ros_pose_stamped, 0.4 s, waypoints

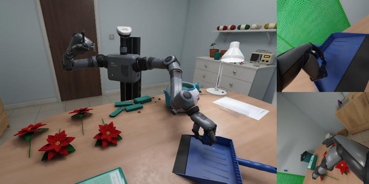R 543 -55 376, 57 81 -15, 77 -59 -25, 96, tips 17 -13 122, 29 106 124, 6 107 125, -18 107 121. L 654 697 38, 15 24 -96, -50 -82 -28, 7, tips 17 -29 108, 25 -60 109, 6 -45 65, -13 -42 58. Camera 1214 577 477, -87 -32 -38, -35 94 2
right_pose: {position: {x: 0.5428, y: -0.0550, z: 0.3765}, orientation: {x: -0.713, y: -0.261, z: -0.534, w: 0.372}}
right_gripper: {position: 0.0960}
right_thumb: {thumb_x: 0.0168, thumb_y: -0.0127, thumb_z: 0.1219}
right_index: {index_x: 0.0291, index_y: 0.1059, index_z: 0.1235}
right_middle: {middle_x: 0.0056, middle_y: 0.1070, middle_z: 0.1246}
right_ring: {ring_x: -0.0180, ring_y: 0.1068, ring_z: 0.1211}
left_pose: {position: {x: 0.6536, y: 0.6971, z: 0.0378}, orientation: {x: -0.952, y: 0.269, z: -0.039, w: 0.138}}
left_gripper: {position: 0.0072}
left_thumb: {thumb_x: 0.0169, thumb_y: -0.0287, thumb_z: 0.1079}
left_index: {index_x: 0.0251, index_y: -0.0599, index_z: 0.1094}
left_middle: {middle_x: 0.0056, middle_y: -0.0448, middle_z: 0.0648}
left_ring: {ring_x: -0.0135, ring_y: -0.0424, ring_z: 0.0581}

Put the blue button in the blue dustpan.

right_pose: {position: {x: 0.5431, y: -0.0552, z: 0.3764}, orientation: {x: -0.713, y: -0.260, z: -0.534, w: 0.372}}
left_pose: {position: {x: 0.6492, y: 0.7029, z: 0.0051}, orientation: {x: -0.964, y: 0.248, z: -0.023, w: 0.093}}
left_gripper: {position: 0.0000}
left_thumb: {thumb_x: 0.0181, thumb_y: -0.0323, thumb_z: 0.1061}
left_index: {index_x: 0.0252, index_y: -0.0554, index_z: 0.1073}
left_ring: {ring_x: -0.0134, ring_y: -0.0425, ring_z: 0.0580}
